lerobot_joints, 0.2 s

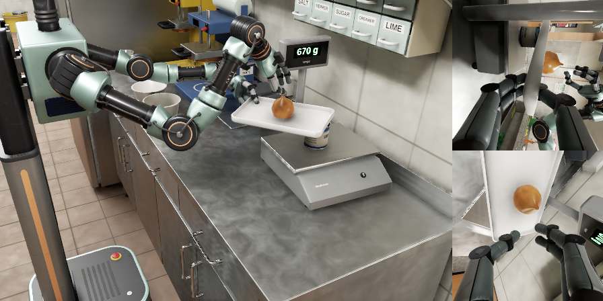R joints 54 33 94 40 -109 -39, 646 -394 317, 61 11 -78, 52 69 51, 24, tips 0 -21 146, 12 20 146, -12 20 146. L joints 62 -20 27 -112 69 -86, 664 -204 186, 5 -98 -21, 1 -21 98, 0, tips 0 7 145, 12 -7 146, -12 -8 147. Torso joints 685. Camera -35 -1370 761, 39 78 -49, 89 -45 0
{"right_j1.pos": 54.1, "right_j2.pos": 33.1, "right_j3.pos": 93.8, "right_j4.pos": 40.4, "right_j5.pos": -108.5, "right_j6.pos": -39.3, "right_grip.pos": 19, "right_thumb_x.pos": 0.0, "right_thumb_y.pos": -20.9, "right_thumb_z.pos": 145.5, "right_index_x.pos": 11.5, "right_index_y.pos": 19.6, "right_index_z.pos": 146.4, "right_middle_x.pos": -11.5, "right_middle_y.pos": 20.0, "right_middle_z.pos": 146.3, "left_j1.pos": 61.5, "left_j2.pos": -20.1, "left_j3.pos": 27.0, "left_j4.pos": -112.2, "left_j5.pos": 69.5, "left_j6.pos": -85.9, "left_grip.pos": 0, "left_thumb_x.pos": 0.0, "left_thumb_y.pos": 7.3, "left_thumb_z.pos": 144.8, "left_index_x.pos": 11.5, "left_index_y.pos": -7.0, "left_index_z.pos": 146.3, "left_middle_x.pos": -11.5, "left_middle_y.pos": -8.0, "left_middle_z.pos": 146.5, "t1.pos": 684.5}

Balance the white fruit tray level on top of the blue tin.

{"right_j1.pos": 50.8, "right_j2.pos": 32.7, "right_j3.pos": 101.4, "right_j4.pos": 40.9, "right_j5.pos": -109.4, "right_j6.pos": -51.9, "right_grip.pos": 19, "right_thumb_x.pos": 0.0, "right_thumb_y.pos": -20.9, "right_thumb_z.pos": 145.6, "right_index_x.pos": 11.5, "right_index_y.pos": 19.7, "right_index_z.pos": 146.3, "right_middle_x.pos": -11.5, "right_middle_y.pos": 19.5, "right_middle_z.pos": 146.3, "left_j1.pos": 61.5, "left_j2.pos": -20.1, "left_j3.pos": 27.2, "left_j4.pos": -112.3, "left_j5.pos": 69.5, "left_j6.pos": -85.7, "left_grip.pos": 0, "left_thumb_x.pos": 0.0, "left_thumb_y.pos": -16.8, "left_thumb_z.pos": 130.8, "left_index_x.pos": 11.5, "left_index_y.pos": 13.1, "left_index_z.pos": 135.4, "left_middle_x.pos": -11.5, "left_middle_y.pos": 13.3, "left_middle_z.pos": 135.4, "t1.pos": 684.5}
